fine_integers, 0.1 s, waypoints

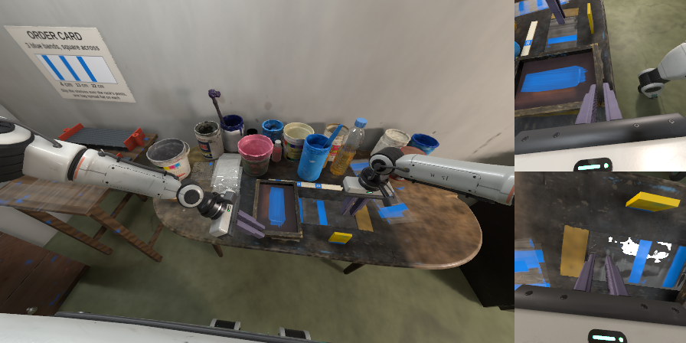R 507 -296 20, 0 0 -100, 1 100 0, 23. L 384 23 54, 1 -68 -74, -100 -2 0, 14. Base. Head 6 47. Camera 149 8 589, 68 7 -73, 10 -100 0
50729,-29620,2021,-220,-31408,-39,2250,38424,2318,5351,18090,-17726,7046,1428,0,0,0,981,8216

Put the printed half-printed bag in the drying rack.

50667,-29591,948,-214,-31515,55,2250,38454,2312,5421,18068,-17736,7114,3,-3,1,0,1008,8203
